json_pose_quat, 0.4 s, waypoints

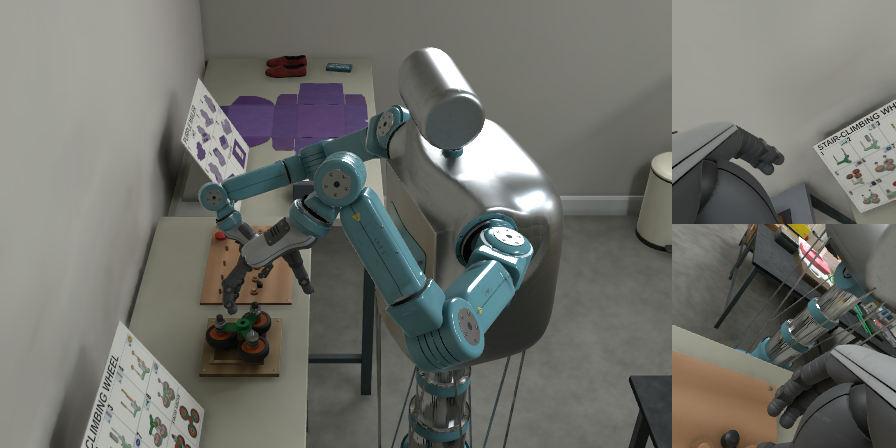R 348 -400 67, 0 0 -100, -70 71 0, 23, tips 15 27 124, 24 65 125, 7 66 125. L 464 328 592, 0 0 -100, -100 0 0, 96, tips 15 12 123, 21 -106 124, 4 -106 125. Base. Camera 668 1327 1437, -24 -78 -58, -96 29 0
{"right": {"position": [0.348, -0.400, 0.067], "rotation": [0.002, -0.379, 0.925, 0.002], "gripper": 0.023, "thumb": [0.015, 0.027, 0.124], "index": [0.024, 0.065, 0.125], "middle": [0.007, 0.066, 0.125]}, "left": {"position": [0.464, 0.328, 0.592], "rotation": [0.000, 0.707, -0.707, 0.000], "gripper": 0.096, "thumb": [0.015, 0.012, 0.123], "index": [0.021, -0.106, 0.124], "middle": [0.004, -0.106, 0.125]}, "base": [0.000, 0.000, 0.000]}

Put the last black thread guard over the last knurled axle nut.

{"right": {"position": [0.340, -0.412, 0.055], "rotation": [0.000, -0.482, 0.876, 0.000], "thumb": [0.015, 0.028, 0.124], "middle": [0.007, 0.065, 0.125]}}
